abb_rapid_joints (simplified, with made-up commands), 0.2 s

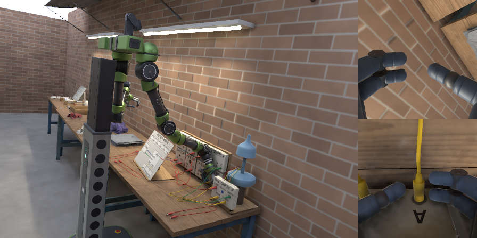R joints 8 21 47 -45 -60 -81, 586 -355 45, 11 0 -99, -9 100 -1, 26, tips 0 -22 130, 12 21 131, -12 20 131. L joints 59 -4 140 0 -105 -91, 361 504 420, 75 -1 -66, -48 69 -55, 24, tips 0 21 130, 12 -20 131, -12 -20 131. Torso joints 822. Base. Camera -604 -1693 808, 54 82 -19, 84 -52 13
T_ROB_R: MoveAbsJ [7.7,21.5,46.9,-44.7,-60.3,-80.6], v10, fine, tool0;
T_ROB_R: g_MoveTo 26.1;
T_ROB_R: Set_thumb [0.0,-22.4,129.8];
T_ROB_R: Set_index [11.5,21.3,130.6];
T_ROB_R: Set_middle [-11.5,20.4,130.7];
T_ROB_L: MoveAbsJ [58.7,-4.3,140.0,0.3,-104.9,-90.7], v10, fine, tool0;
T_ROB_L: g_MoveTo 23.8;
T_ROB_L: Set_thumb [0.0,20.9,129.5];
T_ROB_L: Set_index [11.5,-20.4,130.6];
T_ROB_L: Set_middle [-11.5,-19.6,131.0];
Set_torso [822.2];
Set_base [0.0,0.0,0.0];

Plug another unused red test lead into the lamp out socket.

T_ROB_R: MoveAbsJ [7.9,18.2,53.1,-43.5,-62.4,-83.2], v150, fine, tool0;
T_ROB_R: g_MoveTo 25.3;
T_ROB_R: Set_thumb [0.0,-22.0,129.6];
T_ROB_R: Set_index [11.5,21.0,131.0];
T_ROB_R: Set_middle [-11.5,20.1,131.1];
T_ROB_L: g_MoveTo 23.9;
T_ROB_L: Set_thumb [0.0,20.8,129.6];
T_ROB_L: Set_index [11.5,-20.9,130.7];
T_ROB_L: Set_middle [-11.5,-19.5,131.0];
